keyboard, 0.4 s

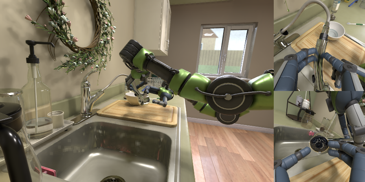R 66 159 670, -79 10 -60, -58 -46 67, 40, tips 0 -29 129, 12 28 130, -12 28 130. L -9 114 726, -24 71 66, 94 0 35, 20, tips 0 19 145, 12 -17 146, -12 -18 146. Camera 468, 1 18 98, 100 -4 0

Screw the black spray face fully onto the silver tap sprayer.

R> i2 j1 L> x15
